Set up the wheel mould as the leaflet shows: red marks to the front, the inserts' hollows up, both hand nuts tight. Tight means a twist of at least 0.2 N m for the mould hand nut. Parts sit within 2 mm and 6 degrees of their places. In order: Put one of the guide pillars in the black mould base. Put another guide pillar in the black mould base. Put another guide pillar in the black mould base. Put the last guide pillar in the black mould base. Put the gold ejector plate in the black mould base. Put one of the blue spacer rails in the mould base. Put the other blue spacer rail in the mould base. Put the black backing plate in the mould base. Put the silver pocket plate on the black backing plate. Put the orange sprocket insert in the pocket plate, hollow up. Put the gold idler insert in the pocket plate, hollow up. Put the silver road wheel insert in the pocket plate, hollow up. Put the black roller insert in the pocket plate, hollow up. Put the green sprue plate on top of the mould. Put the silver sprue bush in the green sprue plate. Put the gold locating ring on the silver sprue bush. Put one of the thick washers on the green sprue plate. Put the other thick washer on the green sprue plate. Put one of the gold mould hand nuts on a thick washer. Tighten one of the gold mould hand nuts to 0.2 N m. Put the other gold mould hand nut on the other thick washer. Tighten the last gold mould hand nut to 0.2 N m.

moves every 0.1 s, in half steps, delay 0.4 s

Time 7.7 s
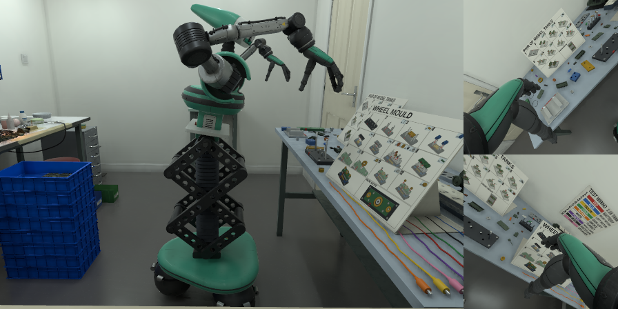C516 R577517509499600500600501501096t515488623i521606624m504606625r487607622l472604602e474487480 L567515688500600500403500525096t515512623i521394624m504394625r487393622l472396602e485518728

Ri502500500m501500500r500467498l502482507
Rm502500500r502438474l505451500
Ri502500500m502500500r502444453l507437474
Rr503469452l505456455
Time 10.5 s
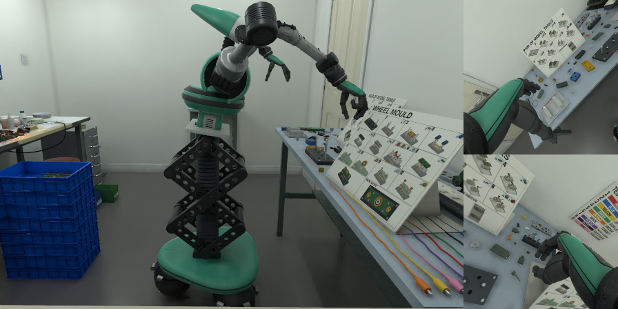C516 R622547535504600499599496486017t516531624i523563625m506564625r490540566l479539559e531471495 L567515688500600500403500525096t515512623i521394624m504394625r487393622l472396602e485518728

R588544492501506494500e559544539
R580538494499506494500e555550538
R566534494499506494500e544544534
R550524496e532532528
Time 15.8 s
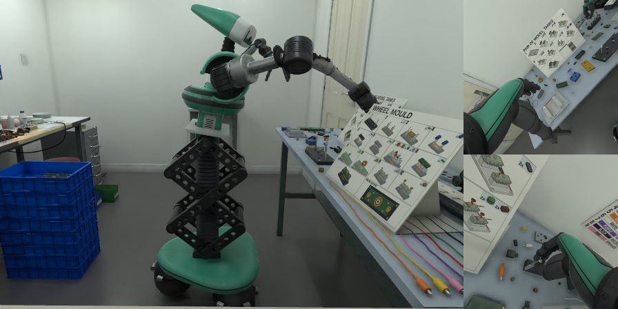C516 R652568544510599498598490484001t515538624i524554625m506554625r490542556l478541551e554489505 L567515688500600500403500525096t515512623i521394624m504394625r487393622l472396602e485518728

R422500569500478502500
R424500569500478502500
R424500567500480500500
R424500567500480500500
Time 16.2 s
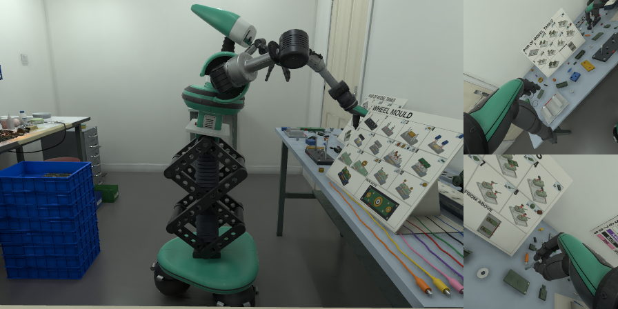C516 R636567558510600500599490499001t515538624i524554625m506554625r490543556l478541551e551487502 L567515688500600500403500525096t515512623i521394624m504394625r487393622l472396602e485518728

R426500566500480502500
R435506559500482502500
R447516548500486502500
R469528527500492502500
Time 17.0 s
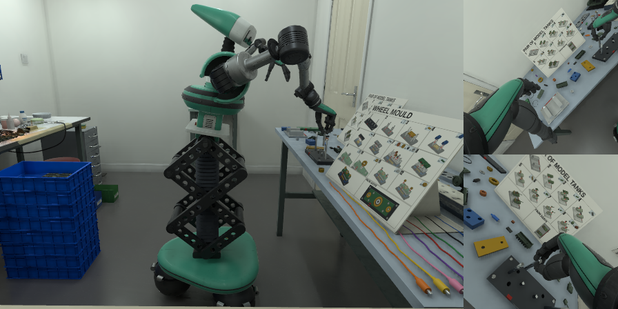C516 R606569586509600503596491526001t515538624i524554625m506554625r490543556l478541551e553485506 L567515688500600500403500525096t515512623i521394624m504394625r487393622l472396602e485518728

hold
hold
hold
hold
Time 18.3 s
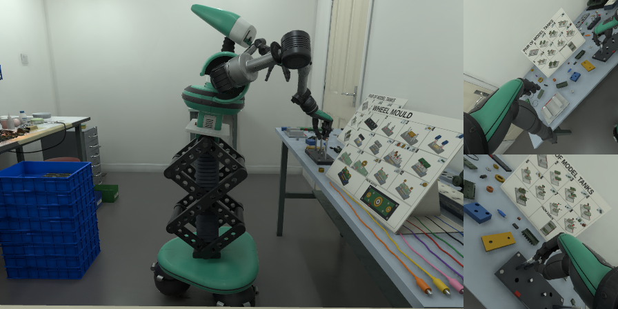C516 R606575585509600502596490527001t516538624i524555626m506554625r490543556l478541551e554488506 L567515688500600500403500525096t515512623i521394624m504394625r487393622l472396602e485518728

R500510500
hold
hold
hold
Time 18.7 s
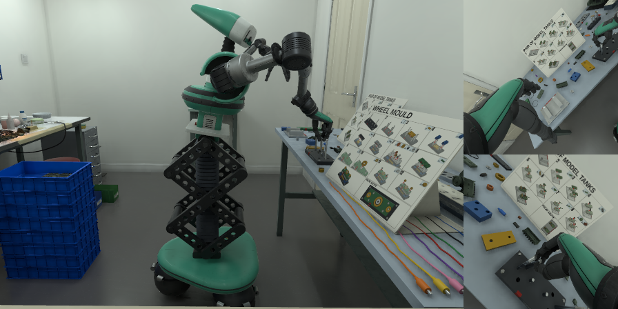C516 R606577585510600502596490527001t516538624i524555626m506554625r490543556l478541551e555489506 L567515688500600500403500525096t515512623i521394624m504394625r487393622l472396602e485518728

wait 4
R500500500t501504499i499497499m500498499
Rt501500500i500499500m500499500
Rt500499500i500501500m500501500
Rt500498500i500502500m500502500
Rt500498500i500503500m500503500
Rt500497500i500503500m500504500
Rt500493500i500507500m500509500r500500503l500500502
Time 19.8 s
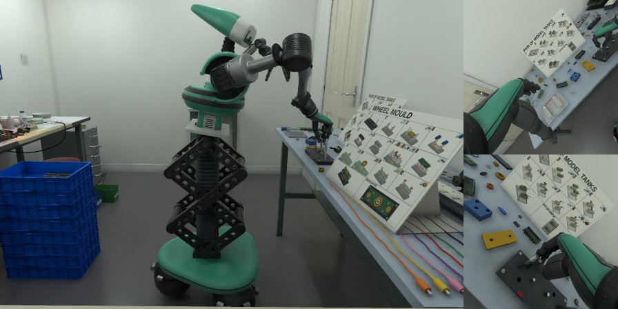C516 R606578585510600502596490527003t516537625i524555626m507554625r490543556l478541551e555489507 L567515688500600500403500525096t515512623i521394624m504394625r487393622l472396602e485518728

Rt500495500m500507500r500499504l500499503
Rr500498507l501498506
hold
Rr500500504l500500503
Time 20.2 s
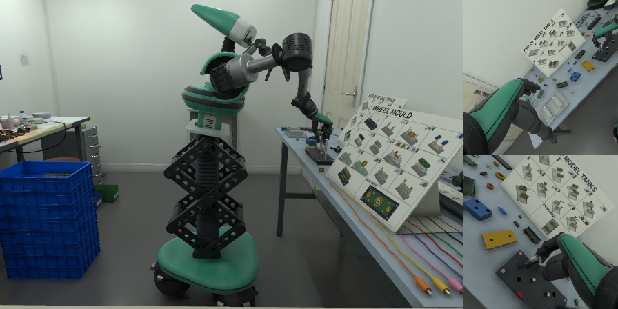C516 R606578585510600502596490527011t516533625i524560626m507559625r490543556l478541551e555489507 L567515688500600500403500525096t515512623i521394624m504394625r487393622l472396602e485518728

Rr500500502l500500502
Rr500500502l500500502
hold
Rr500499501
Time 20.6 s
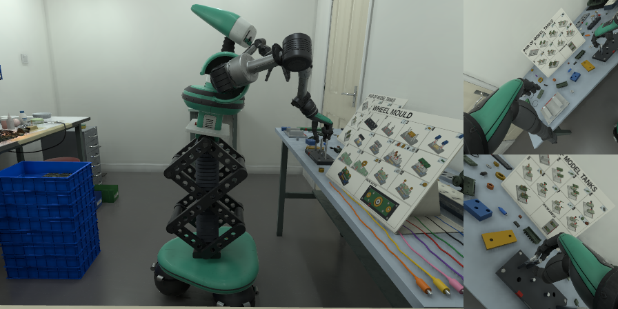C516 R606578585510600502596490527019t516530625i524564626m507564625r490541564l478540557e555489507 L567515688500600500403500525096t515512623i521394624m504394625r487393622l472396602e485518728

Rr500499501
hold
R500490500
R500472500
R497454495
R490444484
R480440463
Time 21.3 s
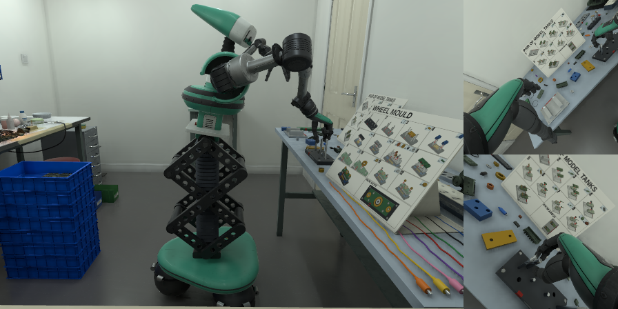C516 R606578585509600502596490527019t516530625i524564626m507564625r490540566l478539559e555489506 L567515688500600500403500525096t515512623i521394624m504394625r487393622l472396602e485518728

R471440441498500502500e434482436
R465440428499500504500e419494425
R459442423499500504500e408506423
R459442423499500504500e403520426
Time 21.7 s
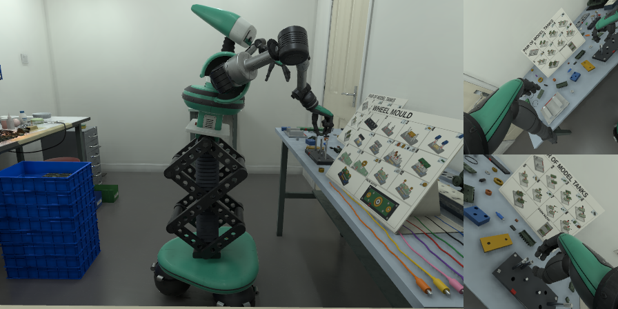C516 R604566581510599503596490527019t516530625i524564626m507564625r490540566l478539559e548483501 L567515688500600500403500525096t515512623i521394624m504394625r487393622l472396602e485518728

R459442423497500505500e402542430
R459440421497500505500
R459442421
R459442423499500504500
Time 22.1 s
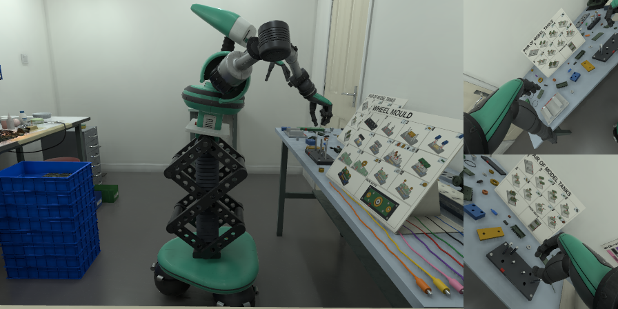C516 R596553565508600503596492526019t516530625i524564626m507564625r490540566l478539559e529485485 L567515688500600500403500525096t515512623i521394624m504394625r487393622l472396602e485517728

R459444423497500507500
R459442423
R459442421497500505500
R459442421497500505500
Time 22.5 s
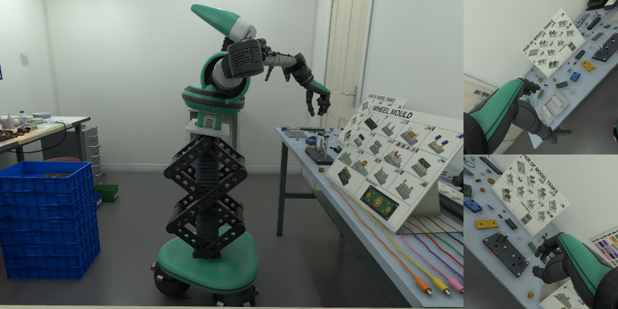C516 R587541549506600502596494526019t516530625i524564626m507564625r490540566l478539559e508502474 L567515688500600500403500525096t515512623i521394624m504394625r487393622l472396602e485518728

R459442421497500507500
R462444424
R465450432497500505500
R472458444e492504500
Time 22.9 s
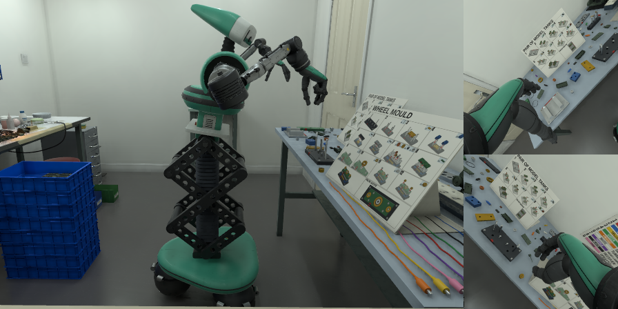C516 R578528532504600501596496527019t516530625i524564626m507564625r490540566l478539559e499521473 L567515688500600500403500525096t515512623i521394624m504394625r487393622l472396602e485518728

R481468459499500504500
R488482474
R496492489
R499498496
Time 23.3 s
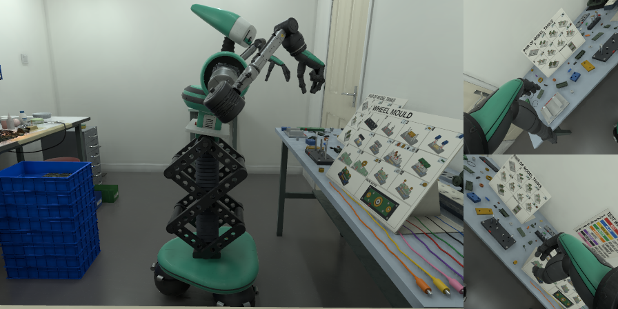C516 R570518518502600501596498527019t516530625i524564626m507564625r490540566l478539559e497527474 L567515688500600500403500525096t515512623i521394624m504394625r487393622l472396602e485518728

hold
hold
hold
R501498504
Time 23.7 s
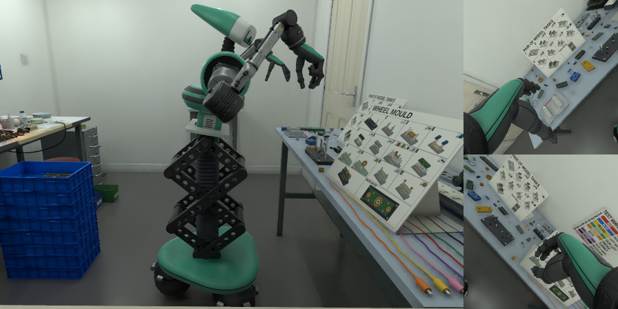C516 R568515515500600501596500527019t516530625i524564626m507564625r490540566l478539559e497527474 L567515688500600500403500525096t515512623i521394624m504394625r487393622l472396602e485518728

R502498508498498500500
R505496513498494498500e508494498
R506494517498492498500e514492499
R506492521498492498500e520490500
R509492525498490498500e518484498
R510492527496490499500e516480497
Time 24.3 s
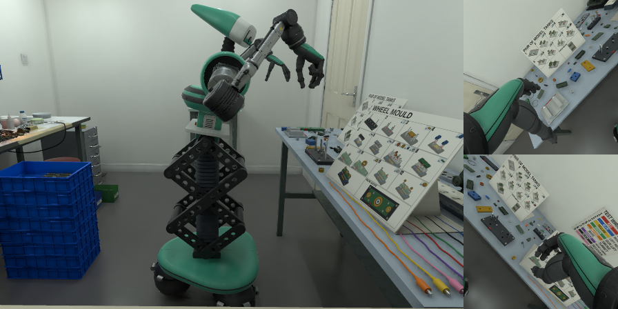C516 R569515516500600500596500528019t516530625i524564626m507564625r490540566l478539559e498525474 L567515688500600500403500525096t515512623i521394624m504394625r487393622l472396602e485518728

R508490527496488499500e520476500
R506488527496488499500e518472500
R506490527494490499500e516472499
R505492524494492499500e510468500
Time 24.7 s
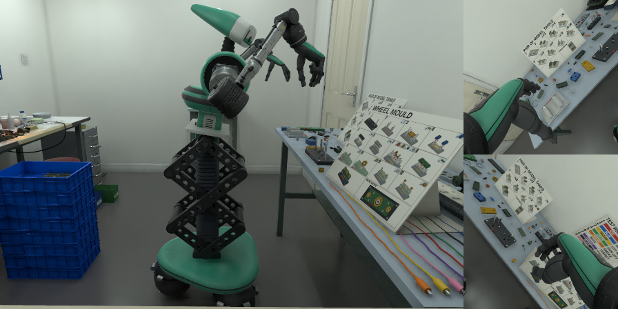C516 R571513521501600498594500535019t516530625i524564626m507564625r490540566l478539559e502522473 L567515688500600500403500525096t515512623i521394624m504394625r487393622l472396602e485518728

R502490520494492499500e506466501
R501492516492494502500e502464498
R500492510492498502500e497464496
R500494502494500501500e485468499
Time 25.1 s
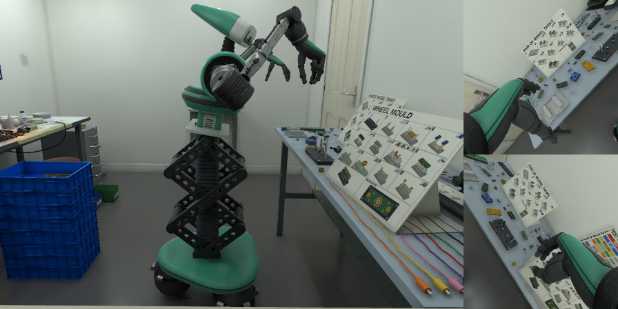C516 R572511527502600493591501542019t516530625i524564626m507564625r490540566l478539559e505515473 L567515688500600500403500525096t515512623i521394624m504394625r487393622l472396602e485517728

R499494496496502501500e484472499
R498498490496504501500e480474500
R497492486498506500500e469476498
R494494483502508500500e467482501
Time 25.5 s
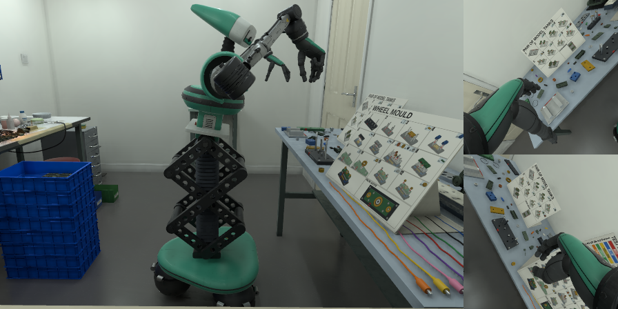C516 R573509529501599487589505545019t516530625i524564626m507564625r490540566l478539559e503507473 L567515688500600500403500525096t515512623i521394624m504394625r487393622l472396602e485517728

R493498477502510500500e465488501
R493498475504510499500e464494501
R493500475506510501500e464498501
R495500475508510500500e465504501
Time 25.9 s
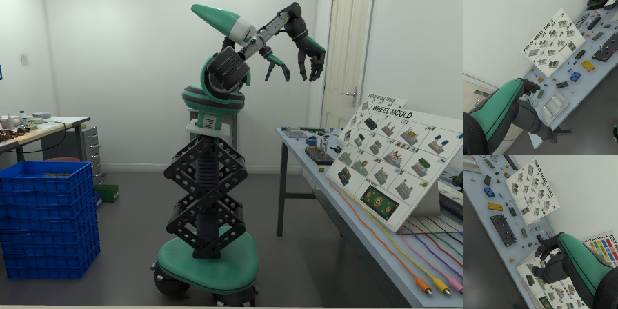C516 R572509527500599485591507542019t516530625i524564626m507564625r490540566l478539559e498502473 L567515688500600500403500525096t515512623i521394624m504394625r487393622l472396602e485517728

R493500475508510498500e468506503
R491502477508508498500e470510502
R492502481510508498500e472514502
R494502483510506500500e480512502
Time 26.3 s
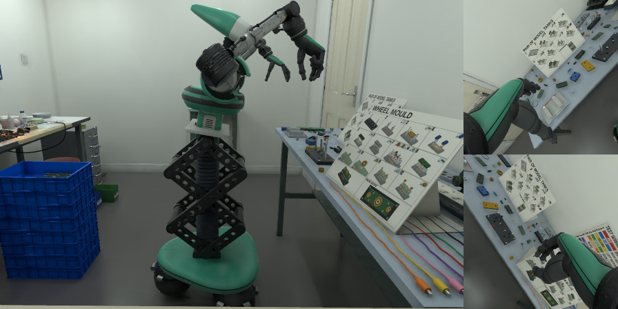C516 R570508522499599488593505535019t516530625i524564626m507564625r490540566l478539559e490501473 L567515688500600500403500525096t515512623i521394624m504394625r487393622l472396602e485518728

R495504485508504500500e482512502
R498502488506504499500e484510501
R498502492504504499500e492506502
R497500496e498504500
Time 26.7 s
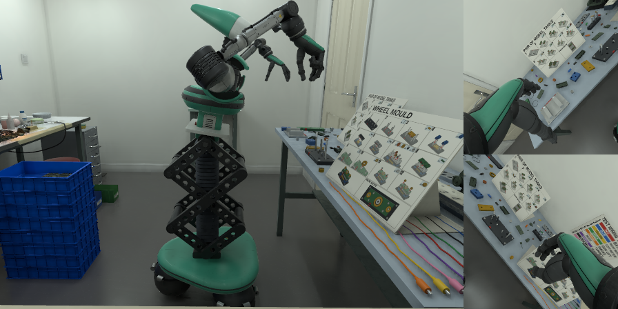C516 R569509518500600495596502529019t516530625i524564626m507564625r490540566l478539559e484504474 L567515688500600500403500525096t515512623i521394624m504394625r487393622l472396602e485518728

R498500498502502500500
hold
R500500500500500500500
hold
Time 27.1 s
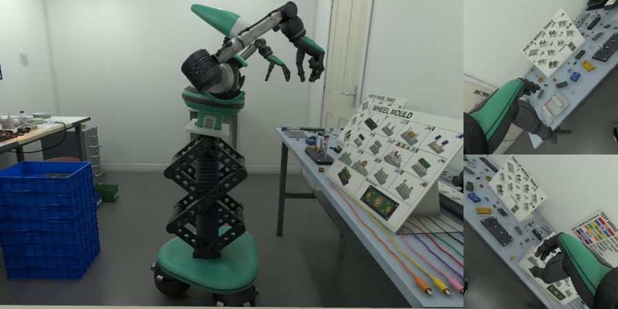C516 R568509515500600499596500527019t516530625i524564626m507564625r490540566l478539559e482505474 L567515688500600500403500525096t515512623i521394624m504394625r487393622l472396602e485518728

hold
R516506509500504500500t499499500i500501500m500501500
R535514519500510500500
R555524529500514498500
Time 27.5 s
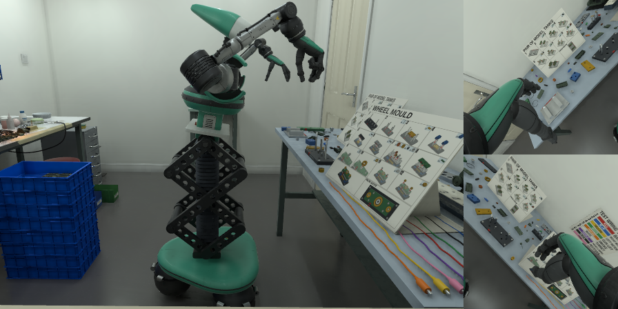C516 R568510515500600500596500527019t516530625i524564626m507564625r490540566l478539559e481505474 L567515688500600500403500525096t515512623i521394624m504394625r487393622l472396602e485518728

R569530537500518498500t500499500
R580534543502520498500
R585536546501522496500
R589540545499522496500
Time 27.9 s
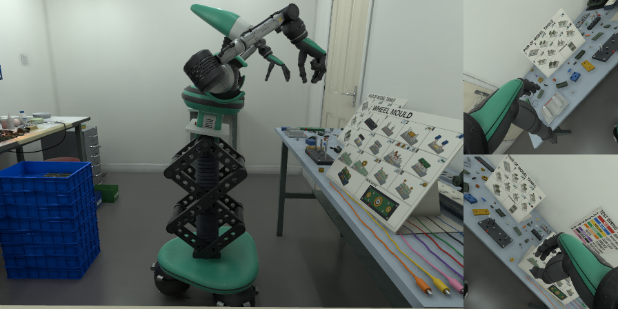C516 R573512518500600500598500522020t515529625i524565626m507565625r490540566l478539559e489505473 L566515688500600500403500525096t515512623i521394624m504394625r487393622l472396602e485518728

R591540543499524496500
R593540536499524494500e598524529
R596540527499524494500e587520533
R596538519499524496500e579520537
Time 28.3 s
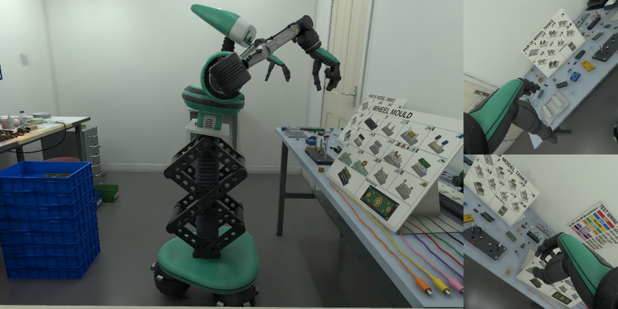C516 R590519527502600500600498507021t515529625i524565626m507565625r490540566l478539559e511509474 L567515688500600500403500525096t515512623i521394624m504394625r487393622l472396602e485518728

R598540510499524496500e574520542
R598540500499524494500e561518538
R599540494499524494500
R599540486499524494500
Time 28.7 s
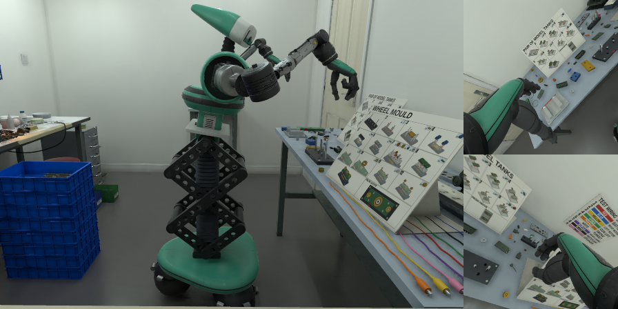C516 R611528534504600499599496490021t515529625i524565626m507565625r490540566l478539559e531514481 L567515688500600500403500525096t515512623i521394624m504394625r487393622l472396602e485518728

R598540482499524496500
R598542478499524496500
R593546477497522495500
R583560479497520495500
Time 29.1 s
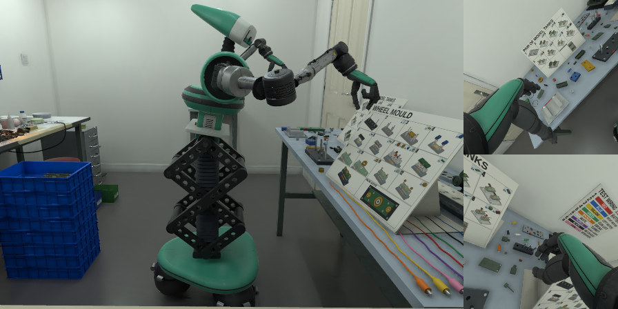C516 R632537534506600498596494472021t515529625i524565626m507565625r490540566l478539559e544517490 L567515688500600500403500525096t515512623i521394624m504394625r487393622l472396602e485518728

R568572482499518496500e529514543
R540580488
R517578494
R503566495
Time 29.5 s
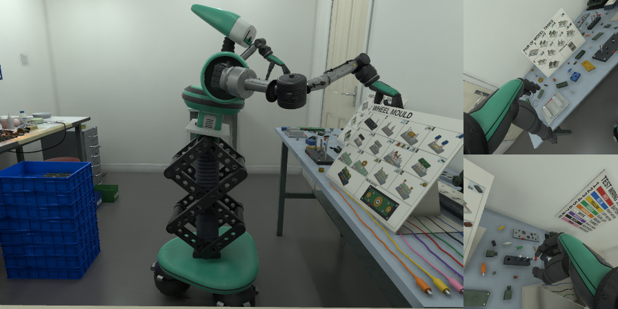C516 R652547529507600496590492457021t515529625i524565626m507565625r490540566l478539559e555521501 L567515688500600500403500525096t515512623i521394624m504394625r487393622l472396602e485518728

R502544498500502498500
R500522498
hold
hold
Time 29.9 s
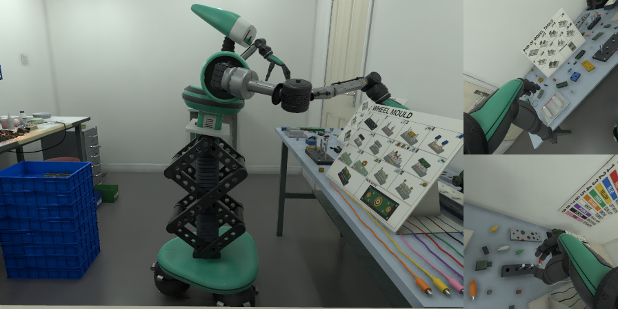C516 R660564527507600496587491452021t515529625i524565626m507565625r490540566l478539559e556525505 L567515688500600500403500525096t515512623i521394624m504394625r487393622l472396602e485517728

hold
R500500500
hold
hold
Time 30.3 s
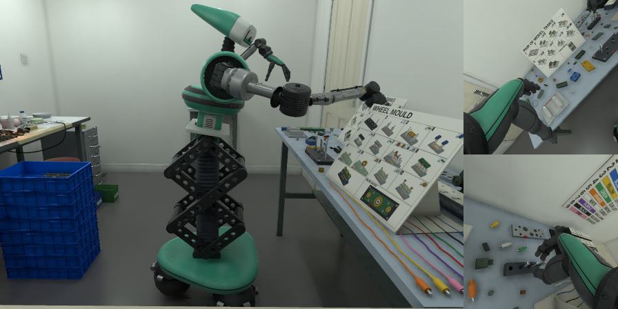C516 R660568527508600495587491451021t515529625i524565626m507565625r490540566l478539559e556527505 L567515688500600500403500525096t515512623i521394624m504394625r487393622l472396602e485517728

hold
R507516505
R514534509
R512542508
R505538503500500498500
R500530500
R498520498
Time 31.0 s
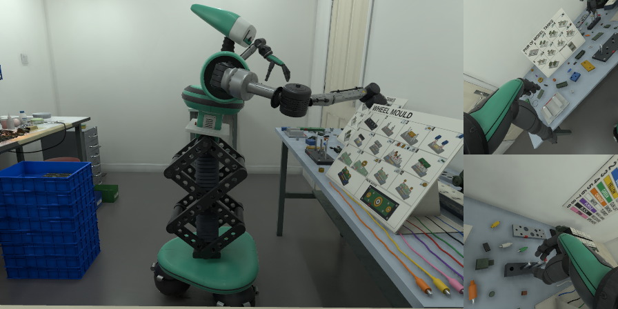C516 R661572528508600495587491451021t515529625i524565626m507565625r490540566l478539559e557528507 L566515688500600500403500525096t515512623i521394624m504394625r487393622l472396602e485517728

R498510500
R500504500
hold
hold
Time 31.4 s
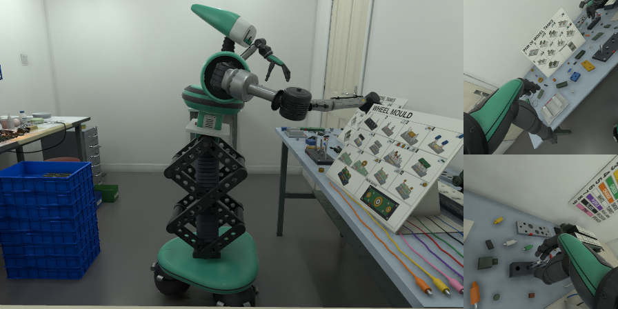C516 R662578528509600495587490451021t515529625i524565626m507565625r490540566l478539559e557531508 L567515688500600500403500525096t515512623i521394624m504394625r487393622l472396602e485517728

Rt500504500i500496500m500497500
Rt500506500i500493500m500495500
Rm500495500
Rt500505500i500493500m500495500
Rt500505500i500493500m500495500
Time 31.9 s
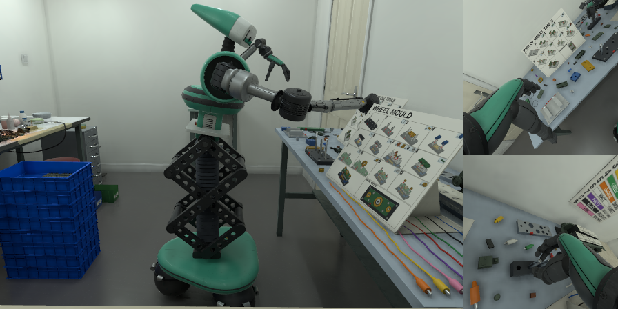C516 R662579528509600495587490451020t515529625i524564626m507564625r490540566l478539559e557531508 L567515688500600500403500525096t515512623i521394624m504394625r487393622l472396602e485517728

Rt500505500i500493500m500495500
Rt500505500i499494499m500494500
Rt500502499i499496499m500499499
Rt501507497i499496498m499498498r500501499
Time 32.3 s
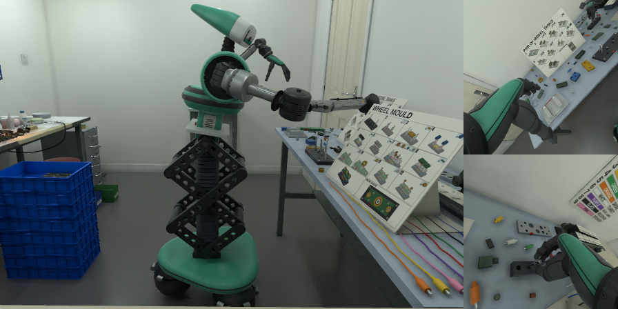C516 R662579528509600495587490451006t515536625i524556626m507558626r490540566l478539559e557531508 L567515688500600500403500525096t515512623i521394624m504394625r487393622l472396602e485517728

Rt501511496i499496498m499497497r500500497l501500497
hold
Rt501507498r500500497
Rm500495498r500500497l500500498
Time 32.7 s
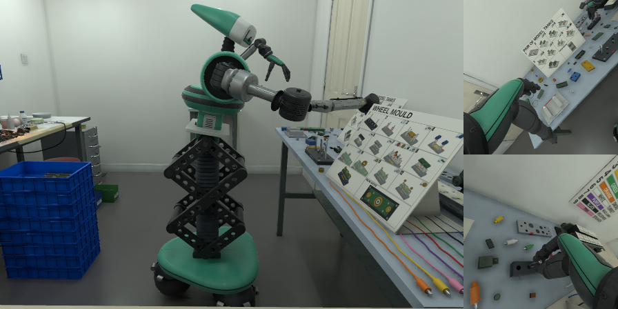C516 R662579528509600495587490451002t515537625i524552626m506556625r490540566l478539559e557531508 L567515688500600500403500525096t515512623i521394624m504394625r487393622l472396602e485517728

Rl500500498
Rr500500497l500500498
R500496500r500500497l500501498
R500482500t500507498l500501498
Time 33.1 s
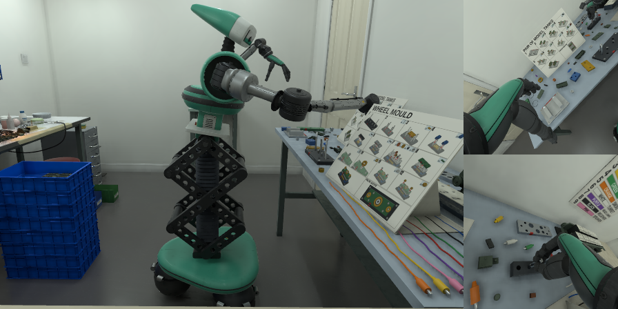C516 R662579528509600495587490451000t515539624i524551625m506556625r491540561l479540555e557531508 L567515688500600500403500525096t515512623i521394624m504394625r487393622l472396602e485517728

R498464502r499501498l500501498e503480493
R489452506500498500500
R479450515l500501499
R458464535500496500500r500501499l500501499
R439484551498492500500
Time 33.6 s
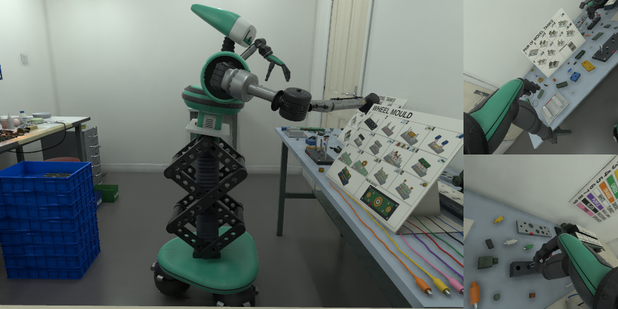C516 R662577528509600495587490451000t515539624i524551625m506556625r491540558l479540553e557529508 L567515688500600500403500525096t515512623i521394624m504394625r487393622l472396602e485518728

R427496562498490502500
R422500565500492502500t501508497r500501499
R422502565500492502500
R422500567500490502500e489502488
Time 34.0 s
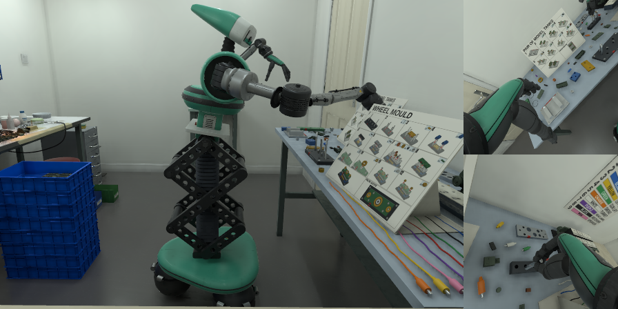C516 R655568534509599495588489453000t515539624i524551625m506556625r490541557l478542552e554528503 L567515688500600500403500525096t515512623i521394624m504394625r487393622l472396602e485518728

R422500567500490502500e494500493
R422500567500492502500
R422502565500492502500
R422502567500490502500
